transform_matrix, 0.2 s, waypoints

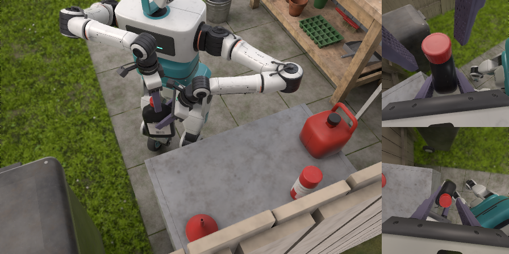R 357 116 228, 0 0 -100, -73 -68 0, 70. L 354 121 106, 21 -58 -78, -94 -35 1, 55. Camera 948 532 1121, -50 -23 -83, -39 92 -2
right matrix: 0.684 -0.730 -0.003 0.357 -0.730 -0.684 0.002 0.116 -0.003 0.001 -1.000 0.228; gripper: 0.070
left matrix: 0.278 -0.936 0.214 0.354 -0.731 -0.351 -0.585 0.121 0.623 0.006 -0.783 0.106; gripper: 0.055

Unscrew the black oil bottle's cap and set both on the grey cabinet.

right matrix: 0.684 -0.730 -0.003 0.357 -0.730 -0.684 0.002 0.116 -0.004 0.001 -1.000 0.229; gripper: 0.030
left matrix: 0.277 -0.936 0.215 0.353 -0.729 -0.351 -0.588 0.121 0.626 0.006 -0.780 0.108; gripper: 0.045
